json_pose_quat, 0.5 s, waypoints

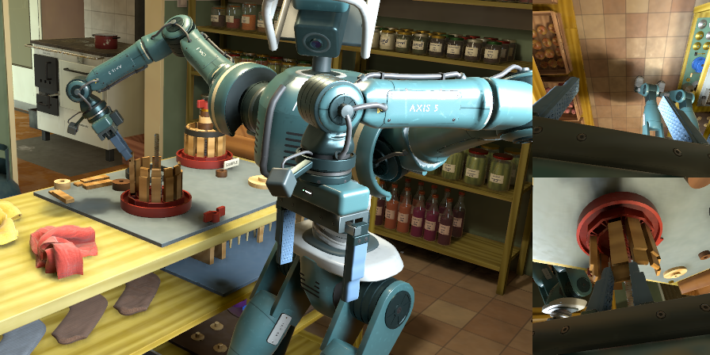R 150 -606 961, -50 28 -82, -49 -87 0, 23. L 410 430 1100, 0 0 -100, 0 -100 0, 110. Base. Camera 928 970 1446, -60 -75 -29, -79 61 6
{"right": {"position": [0.150, -0.606, 0.961], "rotation": [0.077, -0.922, 0.241, 0.293], "gripper": 0.023}, "left": {"position": [0.410, 0.430, 1.100], "rotation": [0.000, -1.000, 0.000, 0.000], "gripper": 0.110}, "base": [0.000, 0.000, 0.000]}

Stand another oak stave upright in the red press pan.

{"right": {"position": [0.151, -0.606, 0.938], "rotation": [0.078, -0.923, 0.240, 0.289], "gripper": 0.000}}
